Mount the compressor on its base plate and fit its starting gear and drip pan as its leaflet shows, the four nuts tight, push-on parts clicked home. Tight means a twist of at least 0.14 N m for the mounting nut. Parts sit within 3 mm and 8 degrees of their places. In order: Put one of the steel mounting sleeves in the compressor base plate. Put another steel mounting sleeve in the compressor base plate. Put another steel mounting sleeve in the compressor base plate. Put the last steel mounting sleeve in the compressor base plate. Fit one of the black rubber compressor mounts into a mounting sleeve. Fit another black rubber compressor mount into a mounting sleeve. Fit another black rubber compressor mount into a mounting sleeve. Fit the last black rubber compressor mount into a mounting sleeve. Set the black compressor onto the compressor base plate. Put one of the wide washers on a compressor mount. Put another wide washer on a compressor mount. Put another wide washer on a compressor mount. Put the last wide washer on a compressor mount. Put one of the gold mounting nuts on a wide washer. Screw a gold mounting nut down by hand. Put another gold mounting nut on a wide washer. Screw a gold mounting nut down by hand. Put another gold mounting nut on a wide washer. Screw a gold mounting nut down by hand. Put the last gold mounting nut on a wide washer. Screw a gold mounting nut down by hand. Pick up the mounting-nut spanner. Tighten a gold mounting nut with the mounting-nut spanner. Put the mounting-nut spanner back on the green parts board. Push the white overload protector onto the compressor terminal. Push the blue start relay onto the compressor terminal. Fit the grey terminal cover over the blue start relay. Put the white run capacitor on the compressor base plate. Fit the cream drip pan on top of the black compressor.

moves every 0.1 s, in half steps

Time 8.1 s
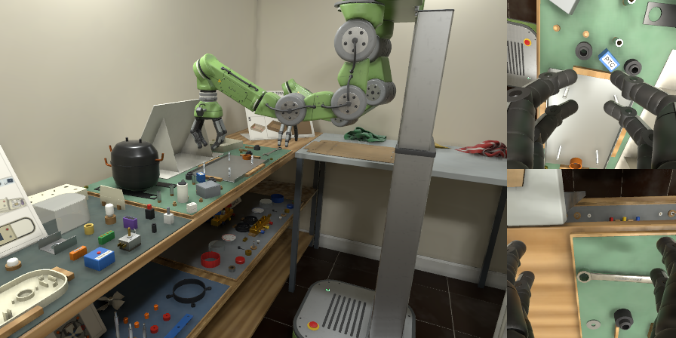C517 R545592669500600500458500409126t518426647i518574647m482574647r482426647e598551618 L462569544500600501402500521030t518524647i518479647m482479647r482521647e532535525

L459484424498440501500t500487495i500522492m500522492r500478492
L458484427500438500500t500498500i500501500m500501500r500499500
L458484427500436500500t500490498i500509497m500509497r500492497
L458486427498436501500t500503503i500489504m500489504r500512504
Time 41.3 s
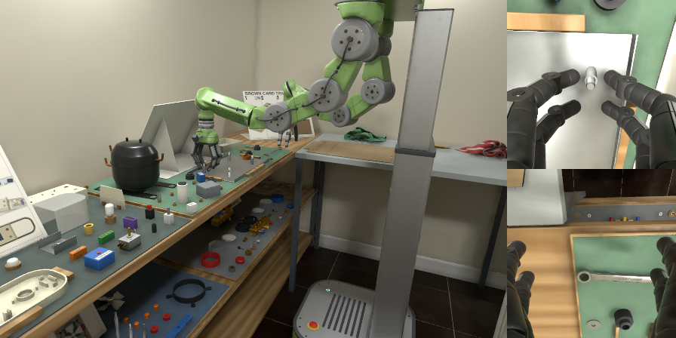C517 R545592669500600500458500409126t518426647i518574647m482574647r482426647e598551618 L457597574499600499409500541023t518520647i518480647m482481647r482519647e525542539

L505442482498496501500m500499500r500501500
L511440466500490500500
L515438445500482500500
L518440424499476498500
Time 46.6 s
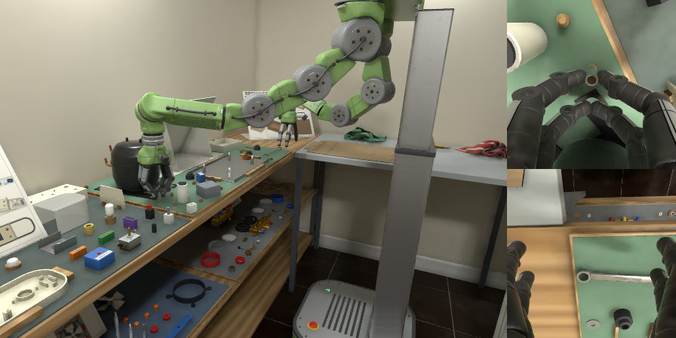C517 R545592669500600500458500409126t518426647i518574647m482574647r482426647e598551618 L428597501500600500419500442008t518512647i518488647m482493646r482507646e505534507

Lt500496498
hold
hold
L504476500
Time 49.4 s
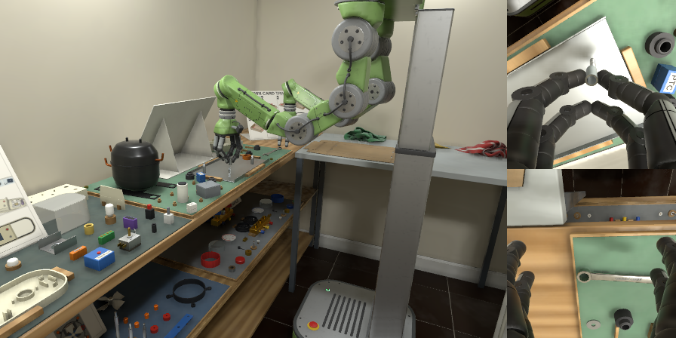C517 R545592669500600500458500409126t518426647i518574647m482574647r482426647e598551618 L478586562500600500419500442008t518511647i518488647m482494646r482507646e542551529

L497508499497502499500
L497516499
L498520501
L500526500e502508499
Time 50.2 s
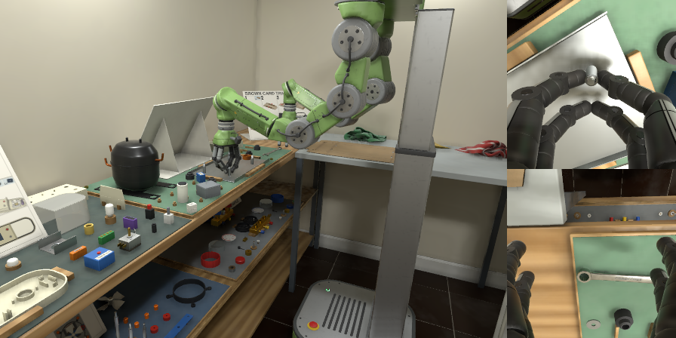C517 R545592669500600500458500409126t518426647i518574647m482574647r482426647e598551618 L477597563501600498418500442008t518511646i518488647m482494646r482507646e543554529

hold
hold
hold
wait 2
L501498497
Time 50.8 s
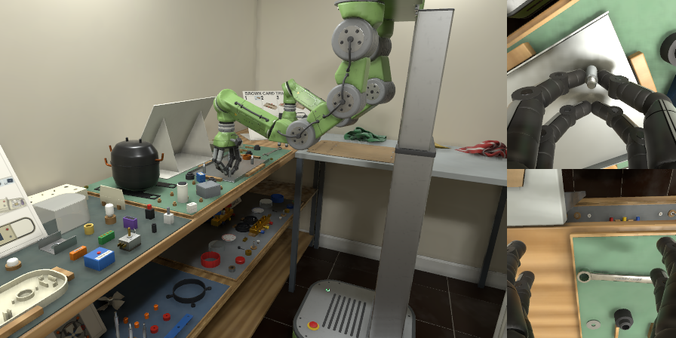C517 R545592669500600500458500409126t518426647i518574647m482574647r482426647e598551618 L477598563500600498418499442008t518511646i518488647m482494646r482507646e543555529

hold
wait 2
Lt500498499i500503499m500501499r500498499
Lt500499500i500501500m500501500r500499500
Lt500501500i500499500m500499500r500501500
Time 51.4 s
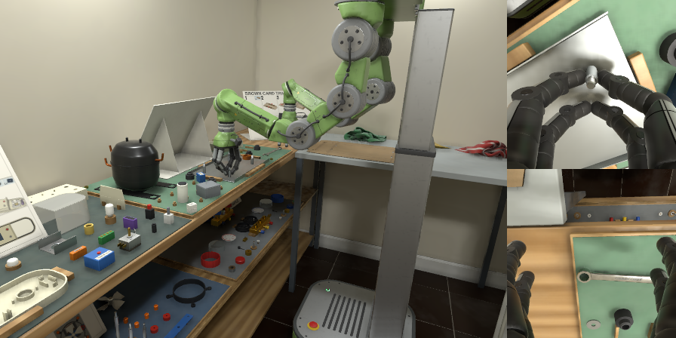C517 R545592669500600500458500409126t518426647i518574647m482574647r482426647e598551618 L477598563500600498418499442009t518512647i518487647m482493646r482507646e543555528

Lt500502500i500498500m500498500r500502500
Lt500502500i500498500m500497500r500503500
Lt500503500i500497500m500497500r500503500
Lt500506500i500494500m500490501r500510501
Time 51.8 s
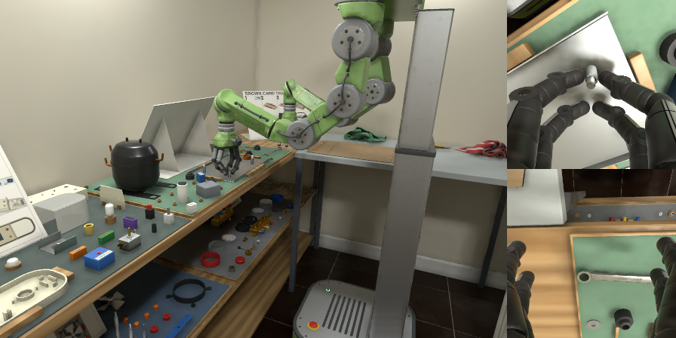C517 R545592669500600500458500409126t518426647i518574647m482574647r482426647e598551618 L477598562500600498418499442014t518514647i518485647m482491646r482510646e543555528

Li500496500
hold
Lm500496500r500504500
hold
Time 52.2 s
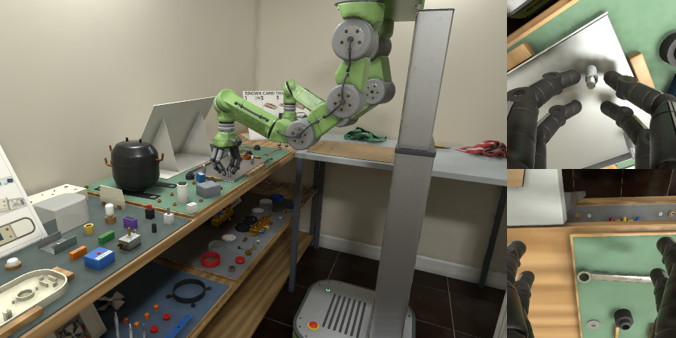C517 R545592669500600500458500409126t518426647i518574647m482574647r482426647e598551618 L477598562500600498418499442022t518519647i518481647m482481647r482519647e543555528

hold
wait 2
L501480497t500505500i500495500m500495500r500505500
L501458497500494500500t500510500i500489500m500489500r500511500
Re498502501 L504446498500474500500r500510500e493470503
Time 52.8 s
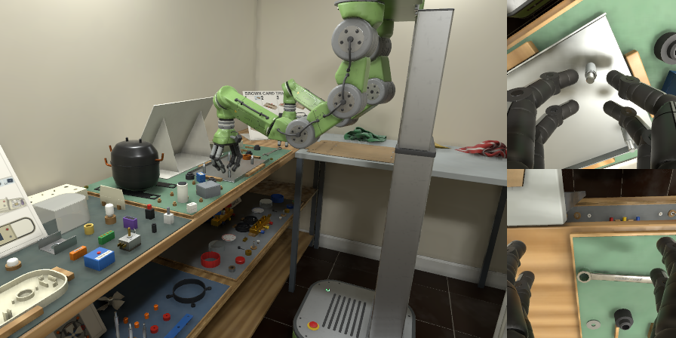C517 R545592669500600500458500409126t518426647i518574647m482574647r482426647e598551618 L477594562500600498419499441031t518524647i518477647m482477647r482523647e543553529

L506444499500450500500t500506500
L507448497500428500500
L508456494500412500500
L503466492500406500500
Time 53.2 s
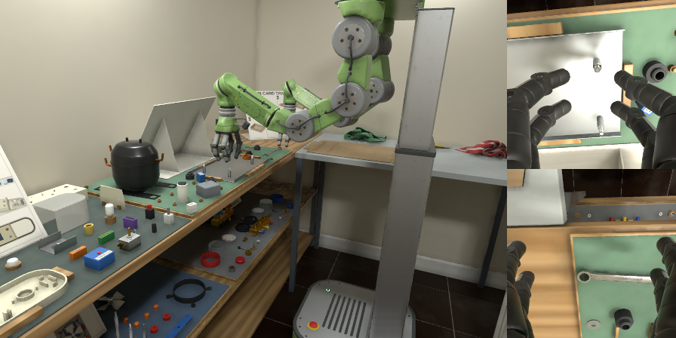C517 R545592669500600500458500409126t518426647i518574647m482574647r482426647e598551618 L478583562500600499457499410044t518530647i518470647m482470647r482530647e542548529

L499476487500404500500
L492484482501404502500
L484488479501404502500
L480496476500404500500
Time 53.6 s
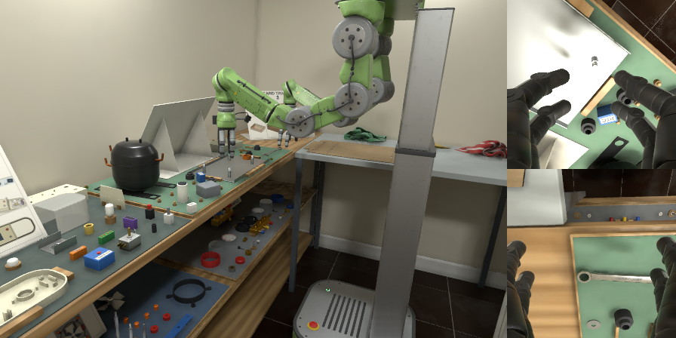C517 R545592669500600500458500409126t518426647i518574647m482574647r482426647e598551618 L477579559500600499526499403044t518530647i518470647m482470647r482530647e541545528

L477502473500404500500
L476508467501404502500
L478512462501404502500
L482520455500404500500
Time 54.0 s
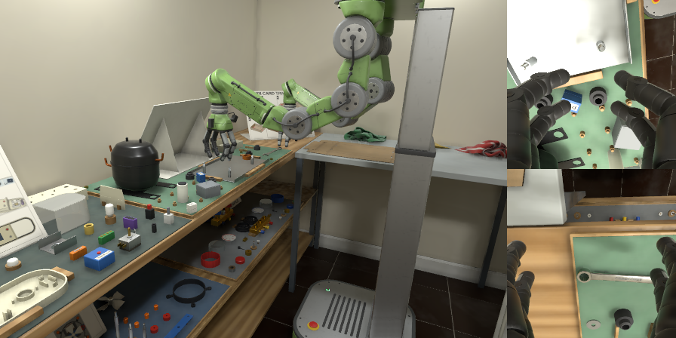C517 R545592669500600500458500409126t518426647i518574647m482574647r482426647e598551618 L471581552500600500582500443044t518530647i518470647m482470647r482530647e538546526

L484526450500404500500
L487532447501404502500
L490534443501408502500
L493530450500424500500
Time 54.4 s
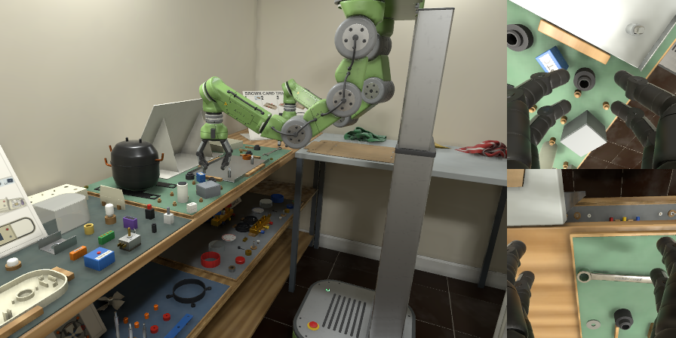C517 R545592669500600500458500409126t518426647i518574647m482574647r482426647e598551618 L468588541500600501600500510044t518530647i518470647m482470647r482530647e537553522

L496522462500446500500
L499512478498472501500
L501502493498490501500
hold
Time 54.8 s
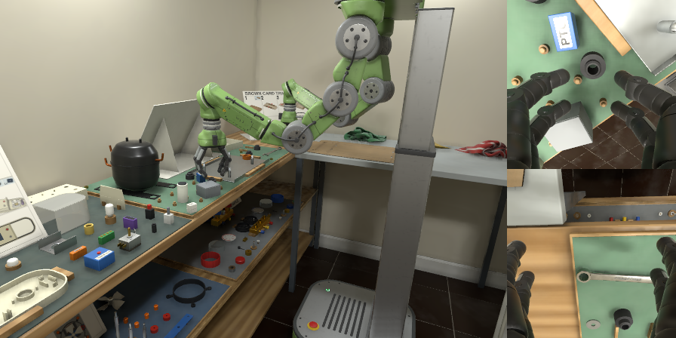C517 R545592669500600500458500409126t518426647i518574647m482574647r482426647e598551618 L467591536500600500594500535044t518530647i518470647m482470647r482530647e538556521

hold
hold
hold
L502518499
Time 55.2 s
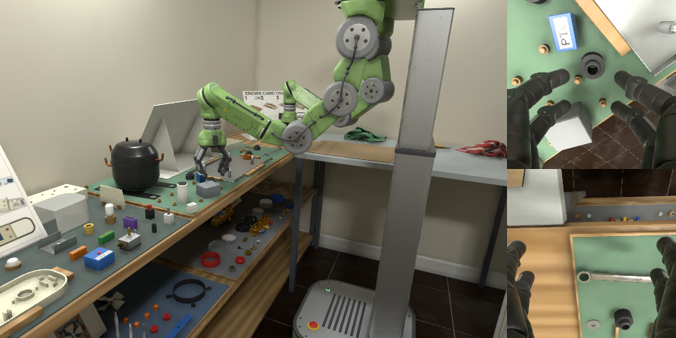C517 R545592669500600500458500409126t518426647i518574647m482574647r482426647e598551618 L467591536500600500594500535044t518530647i518470647m482470647r482530647e538556521

L502538499501500502500
L502544499
L502538499
L502522499
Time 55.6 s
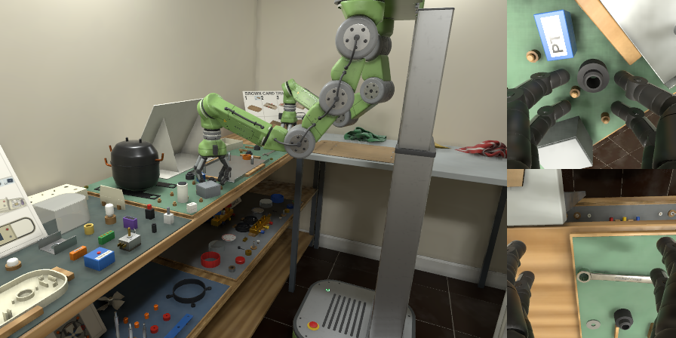C517 R545592669500600500458500409126t518426647i518574647m482574647r482426647e598551618 L467600536500600500594500535044t518530647i518470647m482470647r482530647e539559520

hold
hold
hold
Lt500497500i500504500m500503500r500497500
Lt500491500i500510500m500509500r500492500
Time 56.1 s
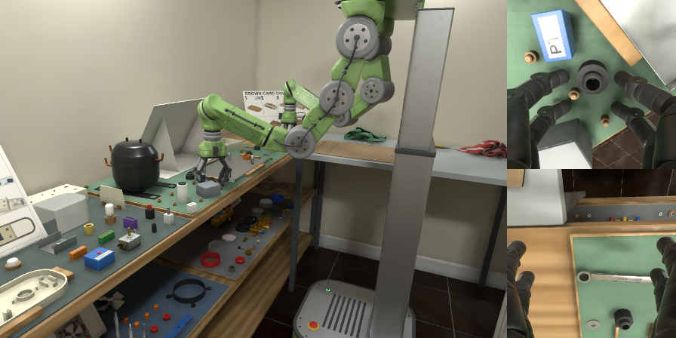C517 R545592669500600500458500409126t518426647i518574647m482574647r482426647e598551618 L467600536500600500594500535043t518529647i518471647m482470647r482530647e540559520

Lt500488500i500512500m500512500r500488500
Lt500498499i500504498m500503499r500497499
Lt500495498i500509497m500507498r500492498
Lt500492497i500513495m500510496r500490496
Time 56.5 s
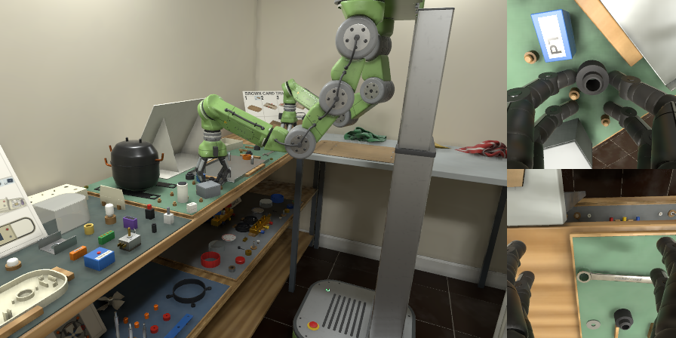C517 R545592669500600500458500409126t518426647i518574647m482574647r482426647e598551618 L467600536500600500594500535029t518523646i518478646m482479646r482521646e540559520

Lt500490497i500513496m500512496r500488496
Lt500490497i500513496
Lt500490497m500505499
Li500513496m500502500r500498500
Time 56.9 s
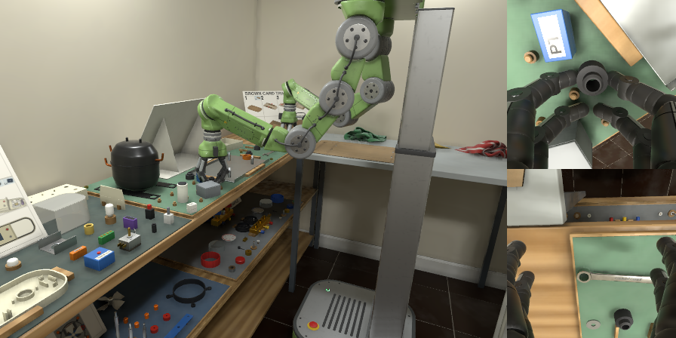C517 R545592669500600500458500409126t518426647i518574647m482574647r482426647e598551618 L467600536500600500594500535025t518520646i518480646m482491642r482509642e540559520

hold
hold
L503476503500508500500
L508454507500520500500
L515444524500548500500
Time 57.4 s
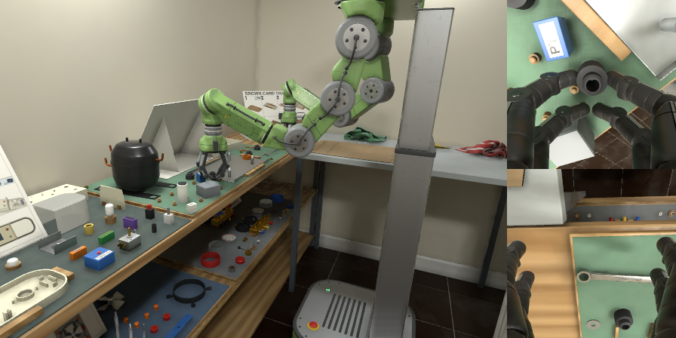C517 R545592669500600500458500409126t518426647i518574647m482574647r482426647e598551618 L468594538499600500597501525024t518520646i518480646m482491642r482509642e539558520

L523444540500574500500
L531454559500592500500
L539468572499600498500
L538488566499592498500
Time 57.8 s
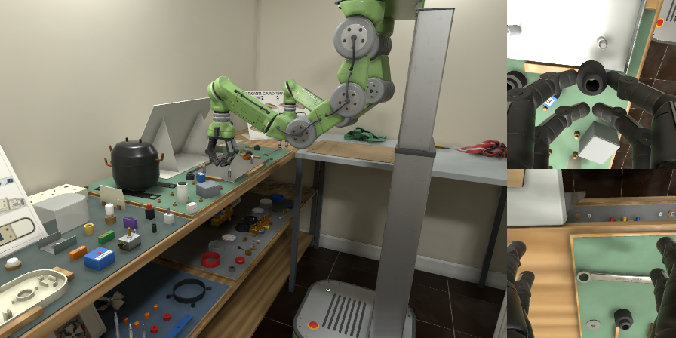C517 R545592669500600500458500409126t518426647i518574647m482574647r482426647e598551618 L475586551500600500591500459024t518520646i518480646m482491642r482509642e542552524

L529504546502572499500
L515508524502544499500
L505504506
L502500499
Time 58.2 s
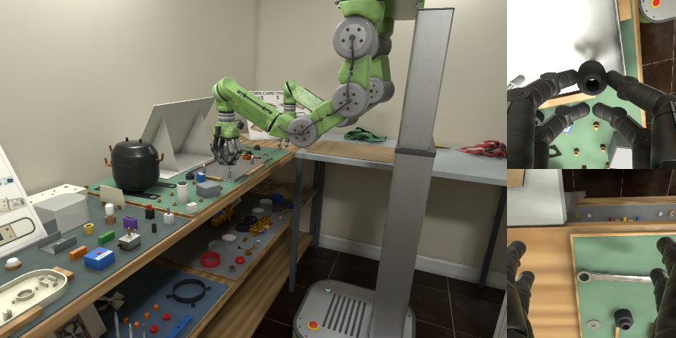C517 R545592669500600500458500409126t518426647i518574647m482574647r482426647e598551618 L478587555500600500577500436024t518520646i518480646m482491642r482509642e544552526

hold
hold
L503504501497500499500
L503512501492500497500
